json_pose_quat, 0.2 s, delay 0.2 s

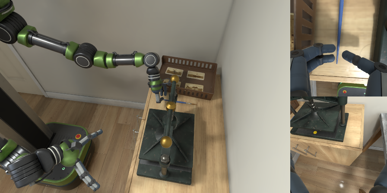R 673 -251 186, 79 21 -58, 26 -96 0, 126, tips 0 -103 127, 12 102 129, -12 102 129. L 844 192 27, 33 7 -94, -7 -99 -10, 12, tips 0 15 129, 12 -14 131, -12 -14 131. Camera 915 -475 848, -16 62 -77, 98 19 -5
{"right": {"position": [0.673, -0.251, 0.186], "rotation": [0.060, -0.880, -0.119, -0.455], "gripper": 0.126, "thumb": [0.000, -0.103, 0.127], "index": [0.012, 0.102, 0.129], "middle": [-0.012, 0.102, 0.129]}, "left": {"position": [0.844, 0.192, 0.027], "rotation": [0.045, -0.984, 0.041, -0.165], "gripper": 0.012, "thumb": [0.000, 0.015, 0.129], "index": [0.012, -0.014, 0.131], "middle": [-0.012, -0.014, 0.131]}}

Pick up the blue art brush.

{"left": {"position": [0.841, 0.194, 0.011], "rotation": [0.044, -0.985, 0.040, -0.164], "gripper": 0.013}}
